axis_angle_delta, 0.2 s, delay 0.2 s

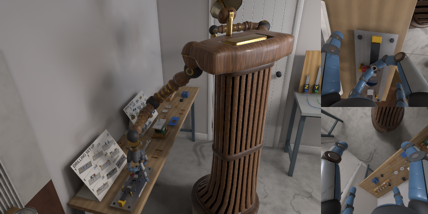R 497 -230 532, 0 0 -100, 71 71 -1, 195, tips 0 -110 179, 109 0 179, 0 109 179, -109 0 179. L 41 732 73, 0 0 -100, 11 -99 0, 16, tips 0 18 163, 121 0 175, -1 -18 163, -122 0 174. Base. Camera -1193 1048 1195, 82 -35 -46, -43 -90 -8

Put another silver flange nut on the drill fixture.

right position: 0.0 0.0 0.0
left position: 0.0 -0.1 -0.2; rotation: 0.00 0.02 -1.00 5.7; gripper: 0.1; thumb: 0.0 -0.3 -0.2; index: 0.0 0.0 0.0; middle: 0.1 0.6 -0.4; ring: 0.0 0.0 0.0
base: 0.0 0.0 0.0
